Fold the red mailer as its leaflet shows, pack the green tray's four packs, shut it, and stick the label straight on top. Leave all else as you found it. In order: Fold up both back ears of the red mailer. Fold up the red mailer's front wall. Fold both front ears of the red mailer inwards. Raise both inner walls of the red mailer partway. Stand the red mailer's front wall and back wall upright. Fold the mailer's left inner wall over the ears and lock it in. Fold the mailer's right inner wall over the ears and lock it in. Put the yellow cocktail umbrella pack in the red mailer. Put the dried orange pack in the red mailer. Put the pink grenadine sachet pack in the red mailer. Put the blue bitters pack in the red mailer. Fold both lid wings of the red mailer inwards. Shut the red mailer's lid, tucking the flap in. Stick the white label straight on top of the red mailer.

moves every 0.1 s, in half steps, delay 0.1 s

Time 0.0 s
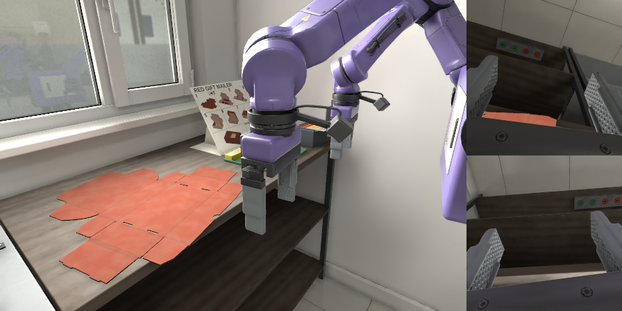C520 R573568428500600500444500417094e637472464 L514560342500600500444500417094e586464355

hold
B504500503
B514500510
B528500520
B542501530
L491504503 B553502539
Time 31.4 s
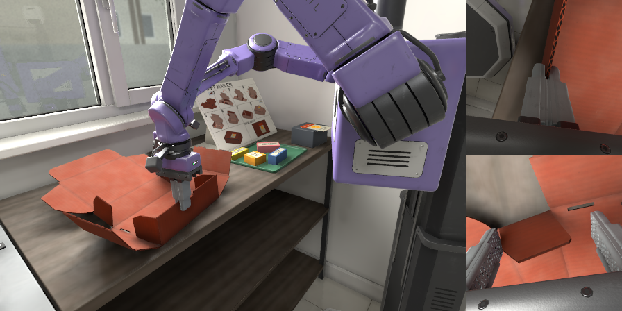C520 R452583440491599505583510446094e523499479 L468584390501600499412501547002e510463361

R554474467494494489500
R550488472494490487488e509490516
R540498479494488489500
R538506482496488489492
R533512483497488493500
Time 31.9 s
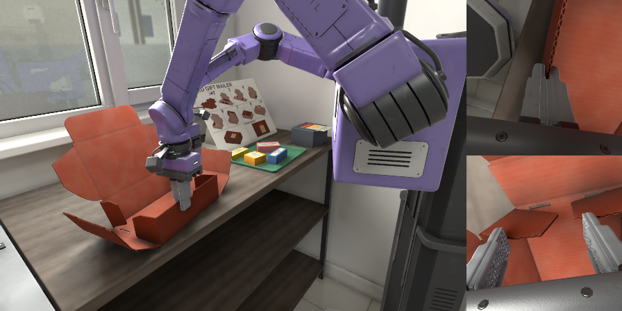C520 R464577433497600501587503450071e526493482 L468584390501600499412501547002e510463361

R531516485499490496500
R520520489
R509522493 L496506501502494500533
L496502499502496500500
L496492497
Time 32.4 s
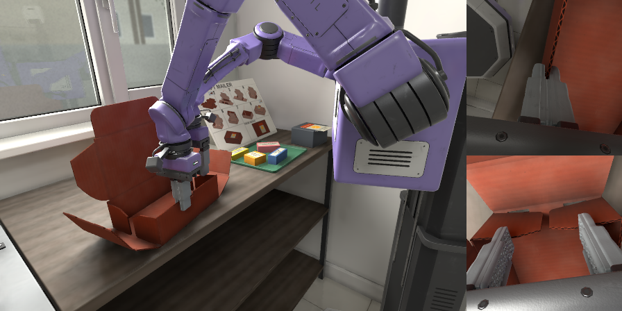C520 R469579431498600501589502455070e527492482 L468584390501600500411501546023e510463361

L493454493e531474485
L484418485502504502500
L463408469504532511500
L441420451506564521500
L424442434505590531500
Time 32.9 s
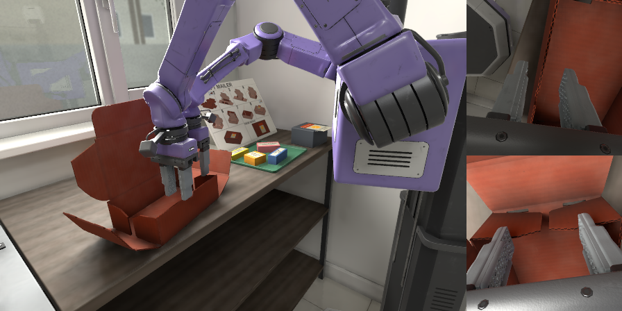C520 R469579431498600500589502455070e527492482 L465571386497600502416496554035e516456351

L415454426504598537488
L414462424497600540500
L412468424493600541486
L410478423488600547500
L410488421484598548492
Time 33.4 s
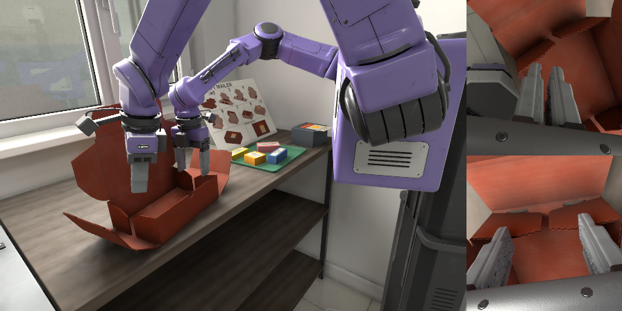C520 R469579431499600501589502455070e527492482 L449562372476596512471481594008e516457329

L413500418479594551500
L414512420477586551500
L426542436481562537500
L439570455488534522500e458564460
L461582479
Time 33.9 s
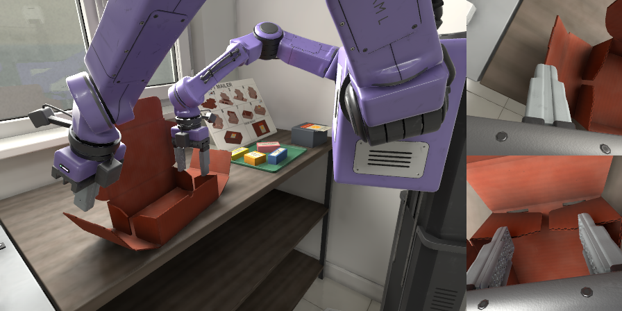C520 R469579431499600501589502455070e527492482 L429564354454585524545498589000e512472304

L478572498
L491544507
hold
L498506502
hold
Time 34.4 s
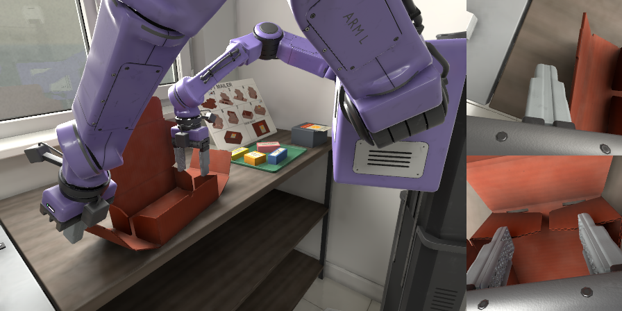C520 R469579431499600500589501455070e527492482 L425575352453585524547501588000e506475306

hold
hold
hold
L496502501
L494504501
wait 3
